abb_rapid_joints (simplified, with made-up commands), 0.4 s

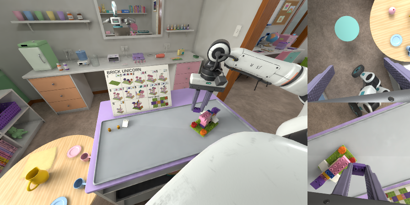R joints 105 97 -91 121 -84 102 75, 306 -445 180, 0 0 -100, 77 64 1, 31. L joints -51 69 74 121 -91 114 -111, 255 500 180, 0 0 -100, 84 -55 0, 128. Torso joints 333. Base. Head -37 40. Camera 138 -51 531, 61 -46 -65, -60 -80 0
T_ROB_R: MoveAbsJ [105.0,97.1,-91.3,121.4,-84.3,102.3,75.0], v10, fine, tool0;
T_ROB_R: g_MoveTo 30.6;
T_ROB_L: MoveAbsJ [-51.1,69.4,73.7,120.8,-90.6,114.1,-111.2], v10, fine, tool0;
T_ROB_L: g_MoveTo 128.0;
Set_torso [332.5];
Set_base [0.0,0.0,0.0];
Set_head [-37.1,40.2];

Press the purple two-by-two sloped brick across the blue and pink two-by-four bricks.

T_ROB_R: MoveAbsJ [106.7,104.5,-92.2,116.4,-87.4,104.1,92.1], v200, fine, tool0;
T_ROB_R: g_MoveTo 20.6;
T_ROB_L: MoveAbsJ [-51.4,69.4,73.9,120.8,-90.6,113.9,-111.2], v10, fine, tool0;
Set_head [-37.0,40.2];
